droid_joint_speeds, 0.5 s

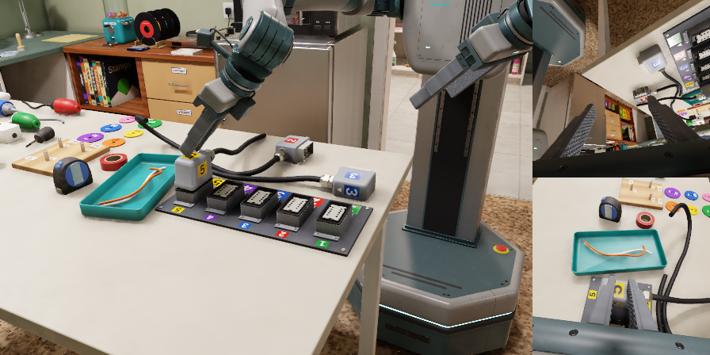R joints 98 15 -113 51 -105 98 119, 805 -330 113, 6 -63 -77, -100 -8 -1, 20. L joints 86 36 -73 90 -55 81 122, 585 59 199, -29 -65 -70, 92 -40 -1, 90. Torso joints 564. Camera 1423 219 436, -76 -48 -44, -51 86 -4

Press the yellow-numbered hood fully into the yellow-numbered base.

[0.03, 0.06, 0.04, 0.07, 0.04, 0.01, -0.01, 0.84, 0.00, 0.01, 0.00, 0.02, 0.00, -0.01, 0.01, 0.30, 0.003]
